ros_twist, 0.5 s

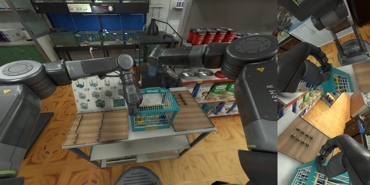R 534 -238 246, -1 0 -100, -2 -100 0, 27, tips 15 26 125, 24 68 125, 6 67 125, -10 43 57, -22 41 52. L 361 9 245, 0 1 -100, 95 30 1, 26, tips 15 -26 124, 24 -67 125, 7 -67 126, -10 -43 57, -22 -42 52. Base. Head -5 43. Camera 77 -8 628, 73 -6 -69, -9 -100 0

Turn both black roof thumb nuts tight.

right_twist: {linear: {x: 0.000, y: 0.000, z: -0.001}, angular: {x: 0.01, y: 0.00, z: 1.94}}
right_gripper: {position: 0.027}
right_thumb: {thumb_x: 0.000, thumb_y: 0.000, thumb_z: 0.000}
right_index: {index_x: 0.000, index_y: 0.000, index_z: 0.000}
right_middle: {middle_x: 0.000, middle_y: 0.003, middle_z: 0.000}
right_ring: {ring_x: 0.000, ring_y: -0.003, ring_z: 0.012}
right_little: {little_x: 0.000, little_y: -0.003, little_z: 0.010}
left_twist: {linear: {x: -0.001, y: 0.001, z: 0.000}, angular: {x: -0.01, y: -0.01, z: 1.98}}
left_gripper: {position: 0.027}
left_thumb: {thumb_x: 0.000, thumb_y: 0.000, thumb_z: 0.000}
left_index: {index_x: 0.000, index_y: -0.003, index_z: 0.000}
left_middle: {middle_x: 0.000, middle_y: 0.000, middle_z: 0.000}
left_ring: {ring_x: 0.000, ring_y: 0.005, ring_z: 0.009}
left_little: {little_x: 0.000, little_y: 0.002, little_z: 0.007}
cmd_vel: {linear: {x: 0.000, y: 0.000}, angular: {z: 0.000}}
head: {pan: 0.00, tilt: 0.00}
